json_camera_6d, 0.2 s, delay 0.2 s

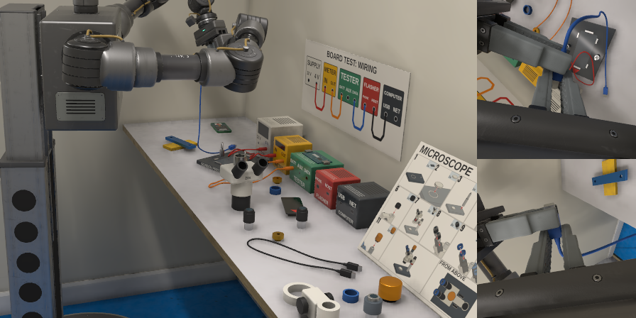R -79 -300 2128, -48 19 86, 26 96 -7, 15. L -64 -307 2148, 26 96 -7, -62 22 75, 12. Base. Camera 716, 3 -95 -31
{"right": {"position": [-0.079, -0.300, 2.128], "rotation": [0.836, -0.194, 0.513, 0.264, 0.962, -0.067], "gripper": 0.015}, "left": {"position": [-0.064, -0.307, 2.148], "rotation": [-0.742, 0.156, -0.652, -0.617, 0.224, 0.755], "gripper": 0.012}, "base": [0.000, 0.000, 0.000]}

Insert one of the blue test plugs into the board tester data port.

{"right": {"position": [-0.079, -0.300, 2.129], "rotation": [0.837, -0.193, 0.512, 0.265, 0.962, -0.070], "gripper": 0.000}, "left": {"position": [-0.065, -0.307, 2.149], "rotation": [-0.742, 0.147, -0.654, -0.619, 0.224, 0.753], "gripper": 0.029}, "base": [0.000, 0.000, 0.000]}
